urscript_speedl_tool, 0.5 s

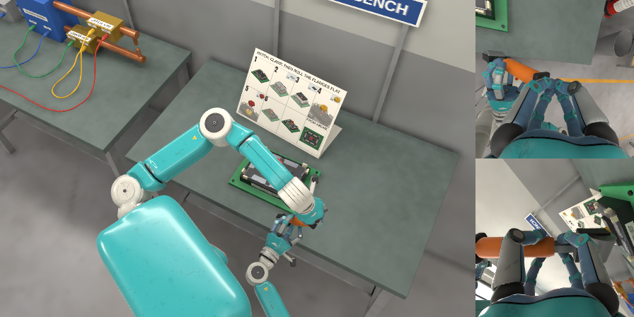R 128 1352 682, 58 -11 81, -80 11 59, 27, tips 0 -26 122, 15 0 122, 0 14 122, -27 0 121. L 193 1231 625, 40 91 12, 82 -41 39, 0, tips 0 5 124, 5 0 123, 0 -5 122, -5 0 124. Base. Camera 1522, -3 82 57, 100 4 0

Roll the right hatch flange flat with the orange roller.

speedl(in_tool([0.000, 0.001, 0.001, 0.00, 0.00, 0.00]), a=5) # right
rq_move(231) # right
set_thumb([0.000, 0.000, 0.000]) # right
set_index([0.000, 0.000, 0.000]) # right
set_middle([0.000, 0.000, 0.000]) # right
set_ring([0.000, 0.000, 0.000]) # right
speedl(in_tool([0.002, 0.000, 0.001, 0.00, 0.00, 0.00]), a=5) # left
rq_move(255) # left
set_thumb([0.000, 0.000, 0.000]) # left
set_index([0.000, 0.000, 0.000]) # left
set_middle([0.000, 0.000, 0.000]) # left
set_ring([0.000, 0.000, 0.000]) # left
set_base([0.190, -0.002, 0.172])
